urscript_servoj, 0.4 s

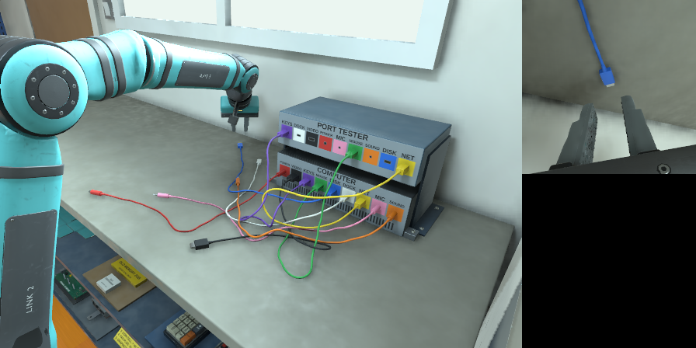R joints -12 14 89 21 51 -41, 862 240 85, 37 36 -85, -70 72 0, 27. Base. Camera 99 -491 465, 68 57 -46, 65 -76 1
servoj([-0.2180, 0.2418, 1.5510, 0.3583, 0.8968, -0.7149])
rq_move(193)
set_base([0.000, 0.000, 0.0000])

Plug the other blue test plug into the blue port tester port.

servoj([-0.2271, 0.2697, 1.5486, 0.3816, 0.8685, -0.7468])
set_base([0.000, 0.000, -0.0002])
